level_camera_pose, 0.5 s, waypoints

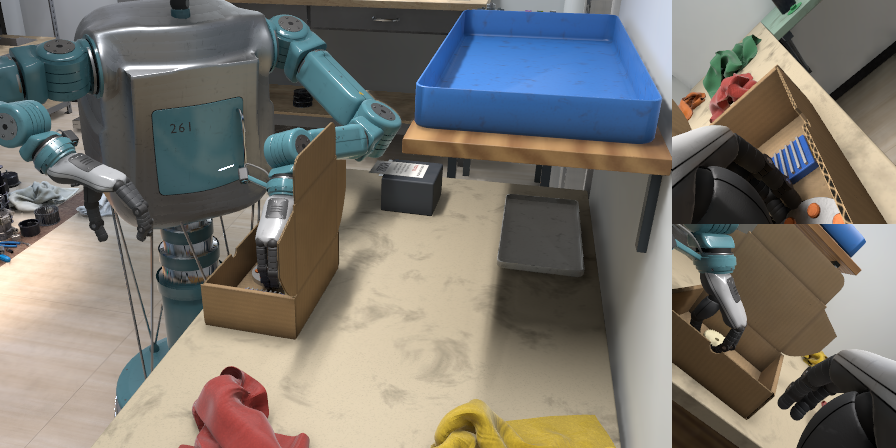R -336 487 995, 23 97 -9, 90 -25 -36, 71, tips 15 4 125, 21 89 126, 4 90 125. L -111 602 1050, -1 100 -5, 12 5 99, 16, tips 15 -30 124, 21 -61 125, 4 -60 126. Base. Camera 621, 0 43 90, 100 1 0
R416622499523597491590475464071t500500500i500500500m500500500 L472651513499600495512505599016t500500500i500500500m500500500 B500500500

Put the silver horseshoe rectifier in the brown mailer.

Ri500501500m499501500 L472647513499600495512505599019t500502500i500498500m500498500
